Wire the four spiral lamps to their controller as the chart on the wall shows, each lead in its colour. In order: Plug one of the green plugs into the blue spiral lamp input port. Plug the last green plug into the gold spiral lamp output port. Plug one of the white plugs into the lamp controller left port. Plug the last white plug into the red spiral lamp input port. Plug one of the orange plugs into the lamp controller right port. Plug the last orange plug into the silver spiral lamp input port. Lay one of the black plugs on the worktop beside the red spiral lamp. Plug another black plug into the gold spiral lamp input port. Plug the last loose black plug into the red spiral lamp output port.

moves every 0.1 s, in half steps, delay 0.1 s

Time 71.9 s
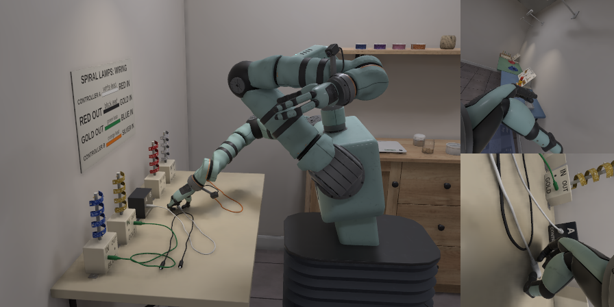C517 R448668630478588542411499455010t514523590i514556591m506536562e521599672 L521541465406530515515496599081t513510603i518411604m503411605e504536518

Ri501496500
Ri500496501
Rt500502500i500496501
Rt500503500i500496501
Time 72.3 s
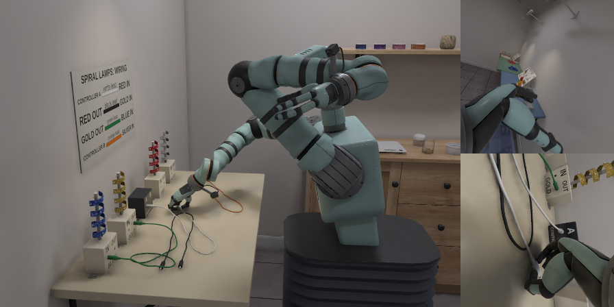C517 R448668630479588542411500455006t514525590i515552591m506536562e521599672 L521541465406530515515496599081t513510603i518411604m503411605e504536518

R499504499i501495500
Rt501503500
Rt500499500i500499500
R499502499t501501499i500498499m500500499
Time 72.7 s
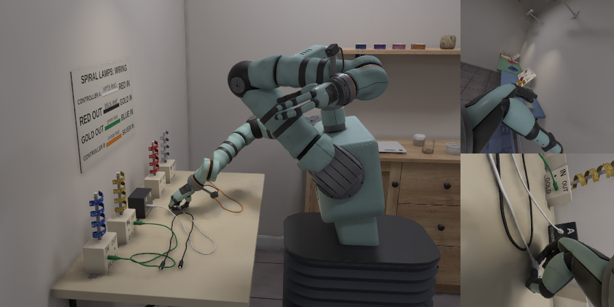C517 R448668630479588542411500455002t514527591i516549591m506536562e521599672 L521541465406530515515496599081t513510603i518411604m503411605e504536518

R499500499t501503498i501496498m500500498
R499490499500496500500t501505498i501495498m500500497
R499474499500494500500t500503499i500498499m500500497
R499458501500492500500i500498500m500500497
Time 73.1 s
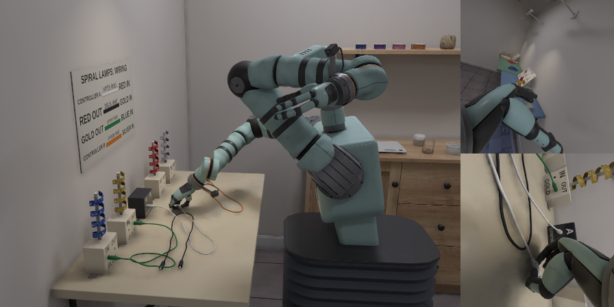C517 R448666630478588541412500453002t515528590i516548591m506536560e521599673 L520541465406530515515496599081t513510603i518411604m503411605e504536518

R497448506501488499500m500500497
R497448514501482499500
R497454525500476500500m500501499
R495462535500468500500
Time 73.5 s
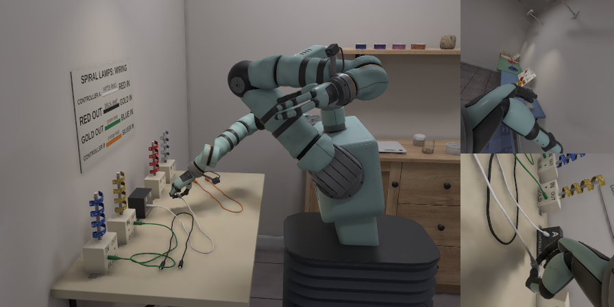C517 R448655633473588539418500443002t514528590i515548592m506536557e525591676 L521541465406530515515496599081t513510603i518411604m503411605e504536518

R494470542500464497500i500497498m500501499
R494478548500464497500i501496498
R492482552500464500500t501504499m500500498
R491488554500464500500i501495497m500500498
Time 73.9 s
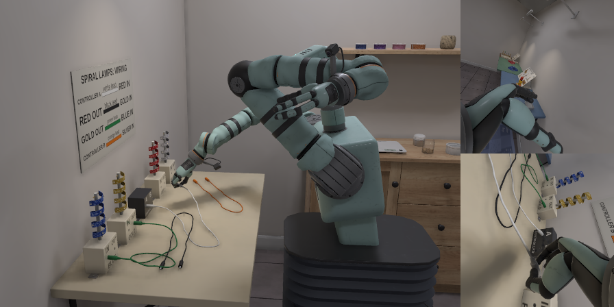C517 R447649643465588530436501423002t514528590i515548592m506537556e532583680 L521541465406530515515496599081t513510603i518411604m503411605e504536518

R491492554500464500500t501505498
R491498551500464500500i501495497m500500498
R493504547500462500500t500506498i501494497
R491506537500464500500
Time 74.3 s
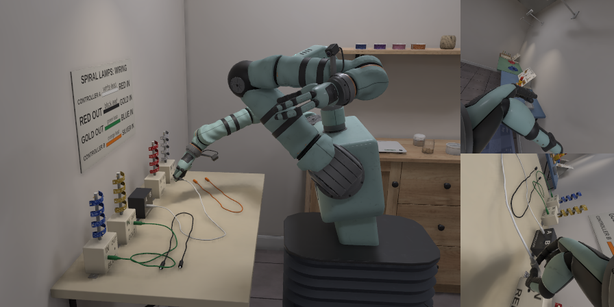C517 R445648655458588520458501409002t515528590i516548591m506537553e536583682 L521541465406530516515496599081t513510603i518411604m503411605e504536518

R486508525500466500500
R474512517500472500500
R466514511500478500500
R466514503500484500500e470540481
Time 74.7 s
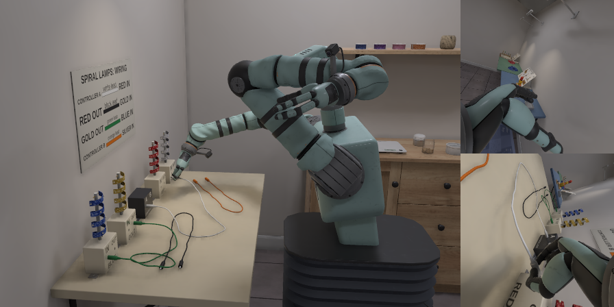C517 R441650661454588509481500402002t515528590i515548592m506537553e533592681 L521541465406530516515496599081t513510603i518411604m503411605e504536518

R472512494500490500500e479536484
R483508494501494501500e492520491
Rt500505498m500501500e503506500
Rt500503499i501496498
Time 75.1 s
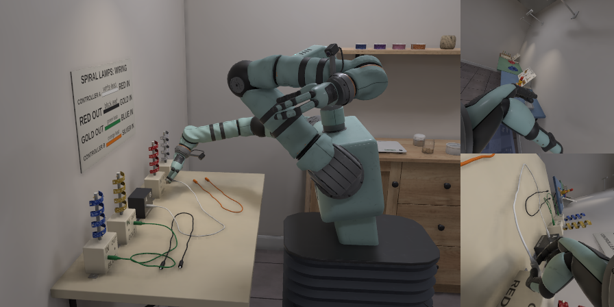C517 R436652660453588505489500401002t515528590i515548592m506537553e526598677 L520541465406530516515496599081t513510603i518411604m503411605e504536518

Rt500502499m500500502
R497500497
Ri500497498m500499503
hold
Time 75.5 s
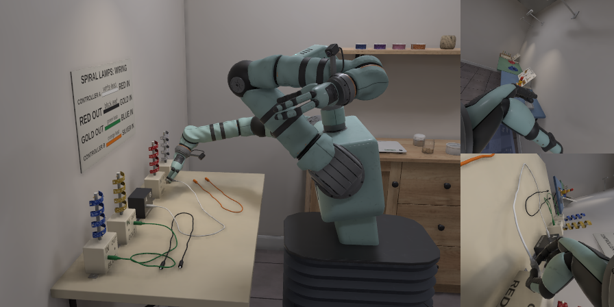C517 R436652660453588505489500401002t514527590i516548592m506538554e526598677 L521541465406530515515496599081t513510603i518411604m503411605e504536518

hold
R496512499
R492524500501500499500e499530496
R490528499e497538494
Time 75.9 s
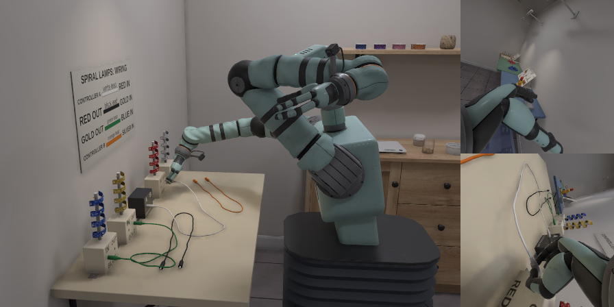C517 R436653660453588505489500401002t514527590i515548591m506537556e526599676 L521541465406530515515496599081t513510603i518411604m503411605e504536518

R490530499e499532493
R492524500501502499500e499522496
R493516499
R493510499
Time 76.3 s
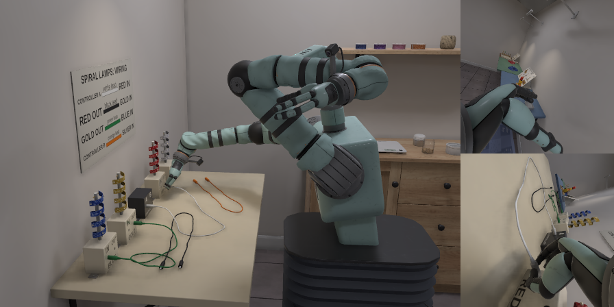C517 R434659661454589506488501401002t514527590i515548591m506537556e524605674 L521541465406530516515496599081t513510603i518411604m503411605e504536518

R490502499500500500500
R487500498
R487500498
R492500500
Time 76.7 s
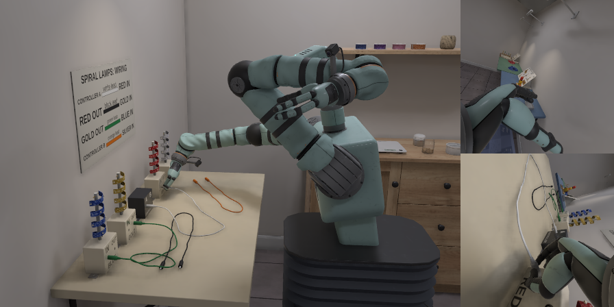C517 R433660661454589506488500401002t514527590i515548591m506537556e522607672 L521541465406530515515496599081t513510603i518411604m503411605e504536518

R493500499
R493500499
hold
Rt500504499i501496499
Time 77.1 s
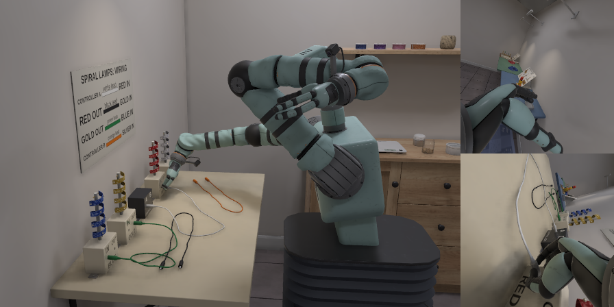C517 R432660661454589506488500401002t515527590i515548591m506537556e521607671 L521541465406530515515496599081t513510603i518411604m503411605e504536518

Rm500500499
Rt500505498i501495498
Rm500501498
Rt500508497i501492496
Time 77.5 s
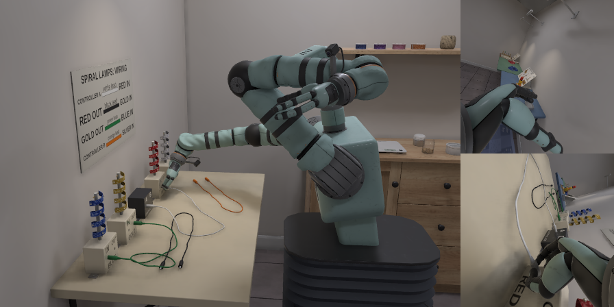C517 R432660661454589506488501401002t515528590i516548592m506537555e521607671 L521541465406530515515496599081t513510603i518411604m503411605e504536518

R494498500t501514493i503487492
R491498503t502519490i504483488
R490498504t502519489
R489498503i504482487m500500499e497510494
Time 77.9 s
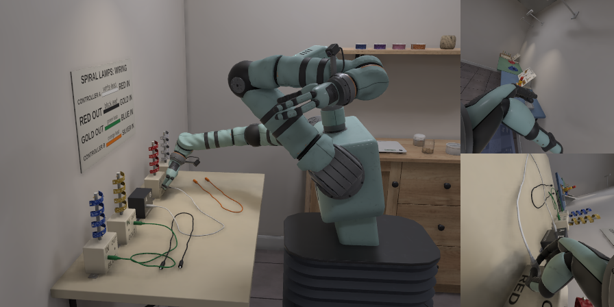C517 R431659661454589506488501401002t515528590i515548592m506538554e520607670 L521541465406530515515496599081t513510603i518411604m503411605e504536518

R487500504
R486502506
R486500506
R486500506
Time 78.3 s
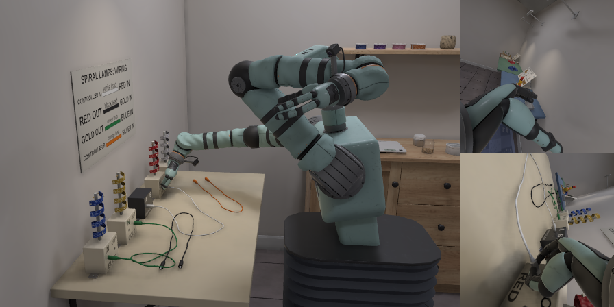C517 R430659661454589506488501401001t517529590i516548592m506538553e519608668 L521541465406530515515496599081t513510603i518411604m503411605e504536518

R484500507
R486500506
hold
R487500501
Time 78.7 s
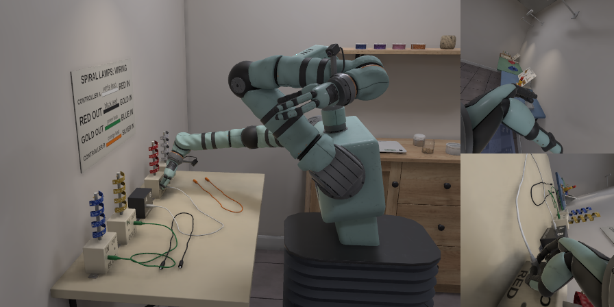C517 R429659662454589506488501401001t517530590i516549592m506538553e517608667 L521541465406530516515496599081t513510603i518411604m503411605e504536518

hold
hold
hold
hold
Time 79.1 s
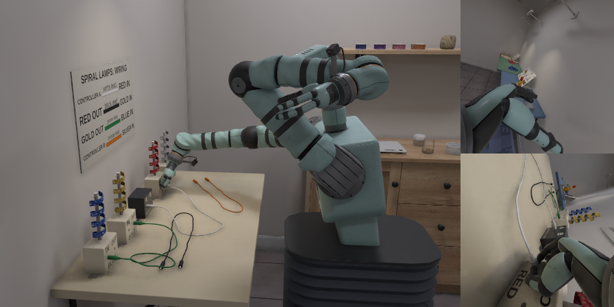C517 R429659662454589506488501401001t517530589i516549592m506538553e517608666 L521541465406530516515496599081t513510603i518411604m503411605e504536519

hold
hold
R492498500t500515492i503483489
R493498496t500506497i501492496
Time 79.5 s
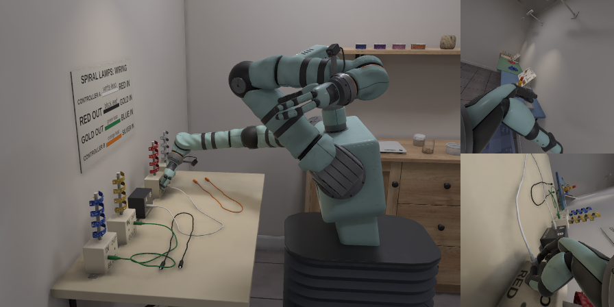C517 R429659662454589506488501401001t517530589i516549592m506538553e517608666 L521541465406530516515496599081t513510603i518411604m503411605e504536519

R494500494t500499500i501500500
R494500494t500499500i500501500
R496500496t500499500i500503500
R499498496t499498500i499503500
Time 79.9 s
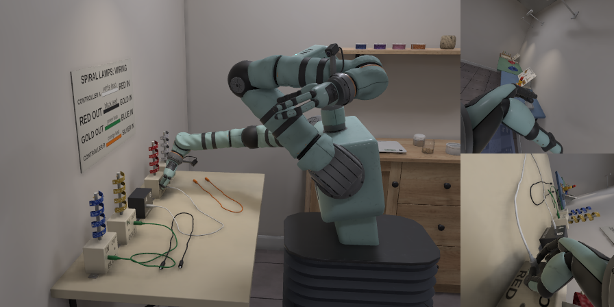C517 R429659661454588506488501401003t518527590i516549592m506538553e517608667 L521541465406530515515496599081t513510603i518411604m503411605e504536518

R501488496t499496500i499505500
R507478496t497491500i499508500m500499504
R516468496i499507499m500498506
R521460496t498497501m500498506
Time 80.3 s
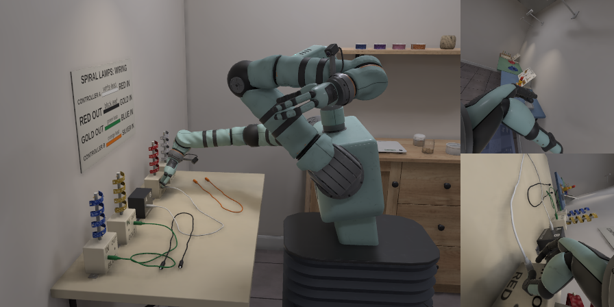C517 R430656661454589506488501401013t516521590i515556592m506537555e519607669 L520541465406530515515496599081t513510603i518411604m503411605e504536518

R531454495499500501500m499500505
R544454496500500506500m499501504
R559458495501500510500
R568464492500498511500e589464550
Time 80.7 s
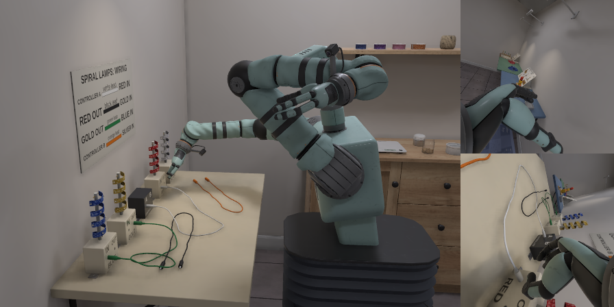C517 R439646660451587507487501401015t515520591i515559591m505537561e529602678 L520541465406530515515496599081t513510603i518411604m503411605e504536518

R562472492499498501500
R552476493497498491500
R541478493497498489500
R530482496497500489500
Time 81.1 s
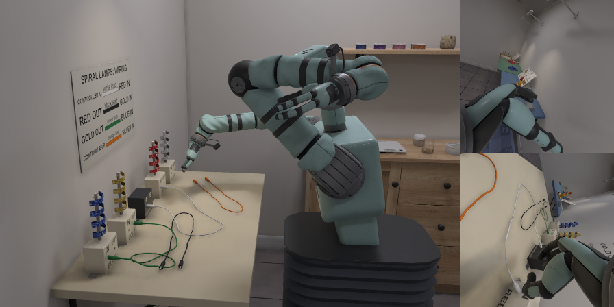C517 R452639659450586507488501401015t515520591i515559591m505537562e543594685 L521541465406530515515496599081t513510603i518411604m503411605e504536518

R516490499
hold
hold
hold
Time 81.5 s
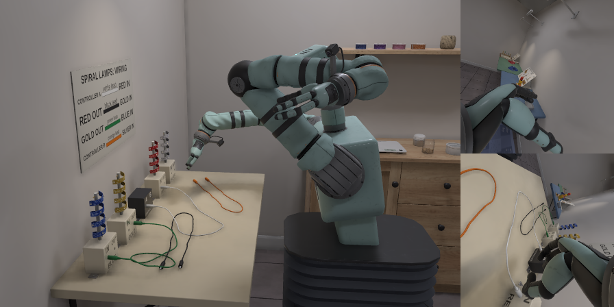C517 R456637659454588506488500401015t515520591i515559591m505537562e546591687 L521541465406530515515496599081t513510603i518411604m503411605e504536518

R497500497501500499500
R499504501501502499500
R500512508503508497500e513508504
R503522520507518496500e524520507
R507530533509530494500e531530509
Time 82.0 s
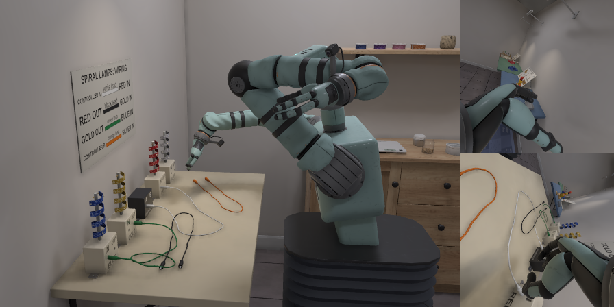C517 R456639660455589508485501401015t515520591i515559591m505537562e546592687 L521541465406530516515496599081t513510603i518411604m503411605e504536518

R510532547511540497500e544536510
R512528564513548502500e552536510
R516520577511554506500e559538509
R522508588511560511500e569538508
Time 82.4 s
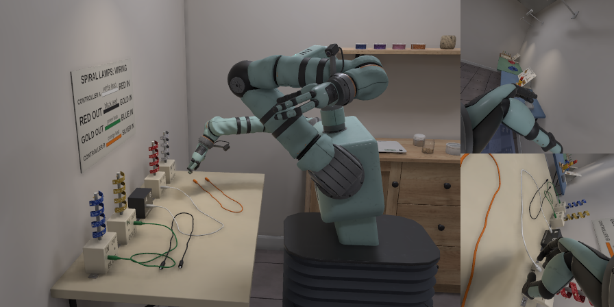C517 R459645672461588527457509410015t515520591i515559591m505537562e553600688 L521541465406530516515496599081t513510603i518411604m503411605e504536518

R527496596513560518500e573530506
R532484598513556521500e572520505
R533474588513550521500e566514502
R531472571511540520500e558512499
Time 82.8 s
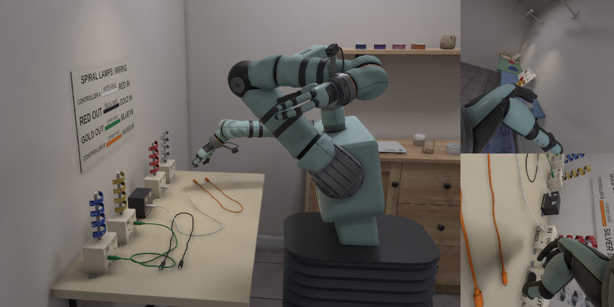C517 R465644694468581549422507438015t515520591i515559591m505537562e567606690 L521541465406530516515496599081t513510603i518411604m503411605e504536518

R524476550508528514500e544504499
R513486527506516509500e527502499
R500494508
R497498500
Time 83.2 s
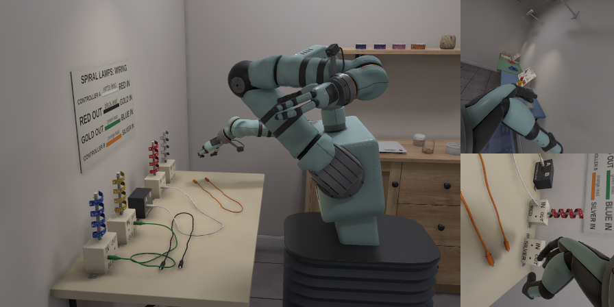C517 R471639706471575559410500456015t515520591i515559591m505537562e575607689 L521541465406530515515496599081t513510603i518411604m503411605e504536518

hold
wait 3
R496500496
hold
hold
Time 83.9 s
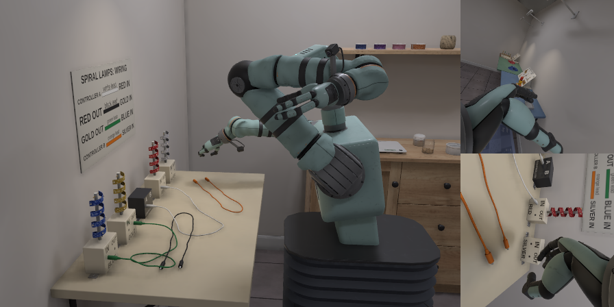C517 R471639706471574560410500457015t515520591i515559591m505537562e575607689 L521541465406530515515496599081t513510603i518411604m503411605e504536518

R499504496
R503520494499500499500
R509540492497502497500
R511554492493502496500
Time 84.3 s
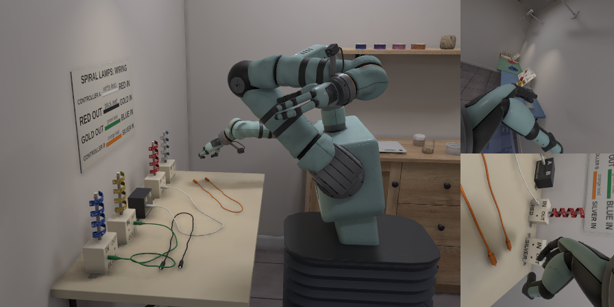C517 R472642706472575560410500457015t515520591i515559591m505537562e576608689 L521541465406530515515496599081t513510603i518411604m503411605e504536518

R509560494489500494500
R497556500
R486546503
R482534504
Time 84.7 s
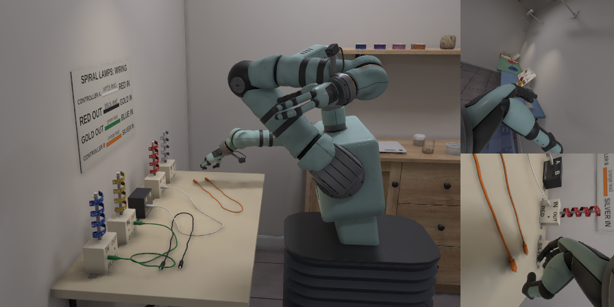C517 R473654706474579556410500457015t515520591i515559591m505537562e576614688 L521541465406530515515496599081t513510603i518411604m503411605e504536518

R484522504
R492512500
hold
hold
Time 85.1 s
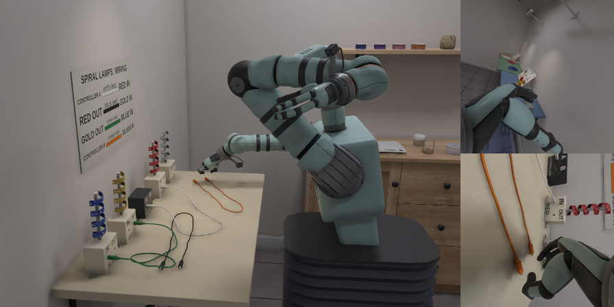C517 R471659707474579556410500457015t515520591i515559591m505537562e573618687 L521541465406530516515496599081t513510603i518411604m503411605e504536518

hold
hold
R496516501500498500500
R494532506500496500500
R494536506
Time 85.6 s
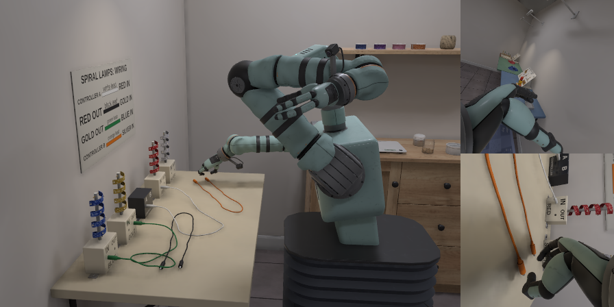C517 R471661707473579555410500456015t515520591i515559591m505537562e573619687 L521541465406530515515496599081t513510603i518411604m503411605e504536518

R496532501
R497526497
R497518497
R497510497
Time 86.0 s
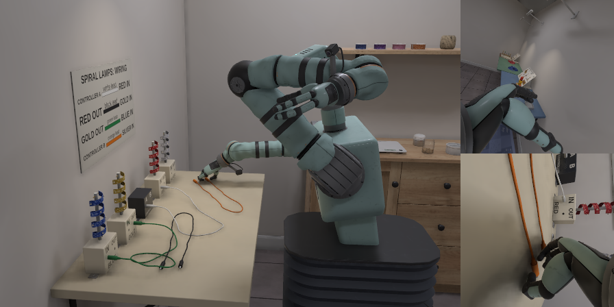C517 R470668708473579555410500456015t514520591i515559591m505537562e572622685 L521541465406530515515496599081t513510603i518411604m503411605e504536518

hold
hold
R497504497t501502500i500498500
Rt501505500i500496500
R499502499
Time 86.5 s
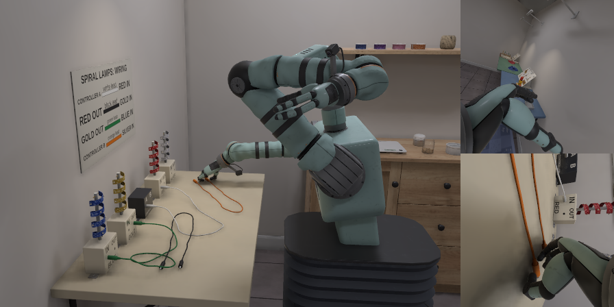C517 R470668708473579555410500456015t514520590i514558591m505537562e572623685 L521541465406530515515496599081t513510603i518411604m503411605e504536518

R500502497i500496501
Ri501496501
Ri501495500
Rt500502500
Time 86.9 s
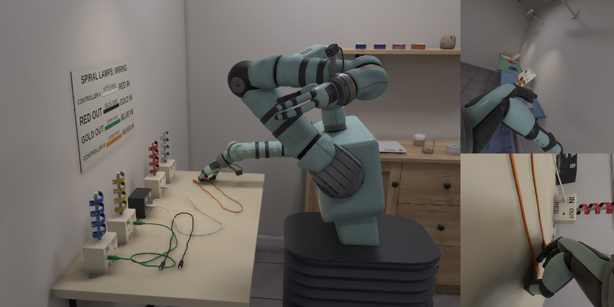C517 R470668708473579555410500456008t514525590i515555592m505537562e572623685 L521541465406530515515496599081t513510603i518411604m503411605e504536518

Rt500502500i500495500
Rt500503500i500495500
R497502497i500495500
Rt500503500i500495500
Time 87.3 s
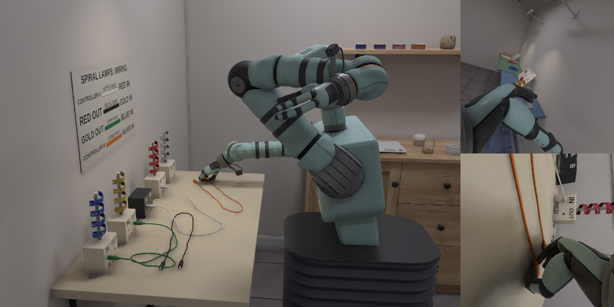C517 R470668708473579555410500456004t514527590i515550592m505537562e572623685 L521541465406530515515496599081t513510603i518411604m503411605e504536518

R499500499t500498500i500499500
R500490497500496497500t500501499i500498499
R499476496499494499500t501504497i501496497m500500497e508480509
R497458494500492500500t501504498i501497498e511472511
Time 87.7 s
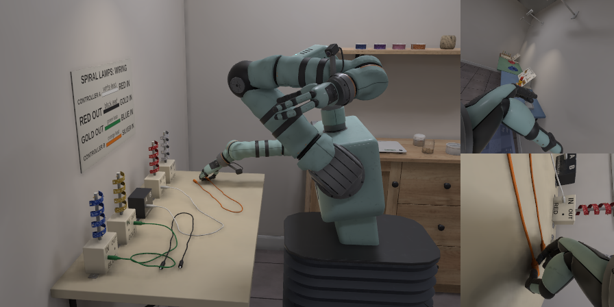C517 R470666708472579554411500454003t514527590i515549592m505537562e572622685 L521541465406530515515496599081t513510603i518411604m503411605e504536518

R496448490500488500500t500502499i500497499e510462513
R489444474500484500500m500500497
R482444453500480500500
R472456432500476500500t500503499
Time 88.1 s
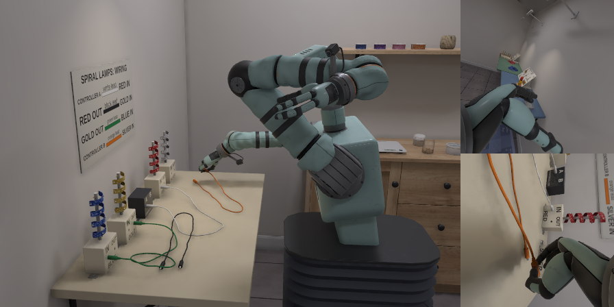C517 R469655704467579551416500445002t515527590i515548591m505537558e573614688 L521541465406530515515496599081t513510603i518411604m503411605e504536518

R465468413500472500500m500500499
R461472406499472499500m500500499
R461474404499472499500t501504499i501496498m500500498
R463480402500472500500
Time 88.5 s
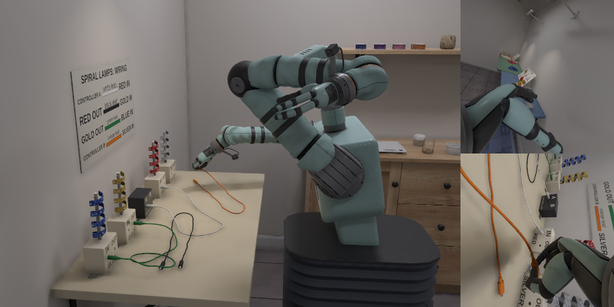C517 R462647686457579544429501430002t514527590i515548592m505537556e567611689 L521541465406530515515496599081t513510603i518411604m503411605e504536518

R461484401500472500500t501505498i501495497m501500498
R460490402499472499500t501506497m500501498
R460498402499470499500
R460504402499470501500i501494497e454534478
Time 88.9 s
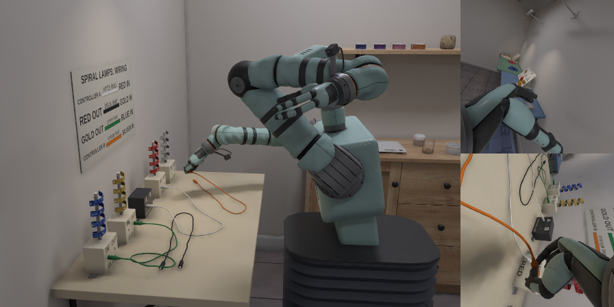C517 R453644664449579534445501416002t515527590i515548591m505537554e556614686 L521541465406530515515496599081t513510603i518411604m503411605e504536518

R460508402499472501500m500500499e452536474
R461514404500472500500t500506498i501495498e451530470
R461516406500472500500i501494498e451528467
R463516416499472499500i501494497
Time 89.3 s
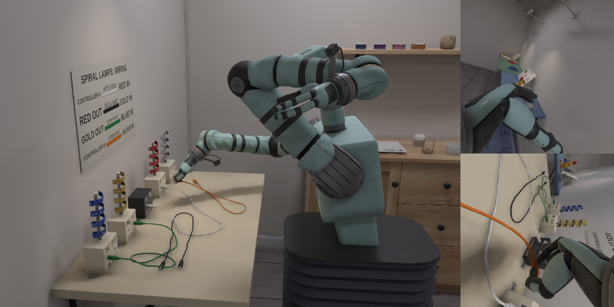C517 R445646643443579522465501406002t515528590i515548592m505538553e543621680 L521541465406530515515496599081t513510603i518411604m503411605e504536518

R464516429499474499500
R461516446499480501500
R459518461499484501500
R462514476500488500500
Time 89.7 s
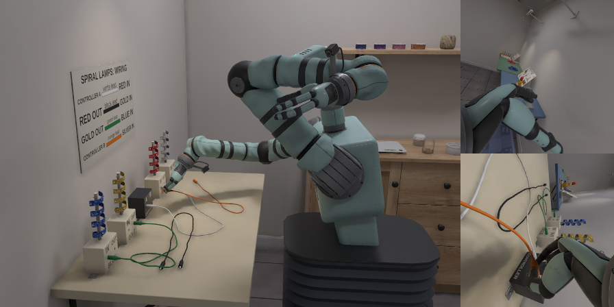C517 R436650628440579511482500402002t515527590i515548592m505538553e531625671 L521541465406530515515496599081t513510603i518411604m503411605e504536518

R470510484500490500500
R483506491
R494502497i501495497
Rt500504498i501497498
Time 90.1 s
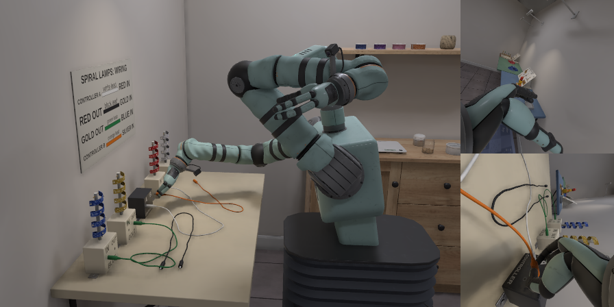C517 R431652625439579507488500401002t515527590i515548592m505538553e525626666 L520541465406530515515496599081t513510603i518411604m503411605e504536518

Rt500503499m500500502
hold
Rm500499503
Ri500497499
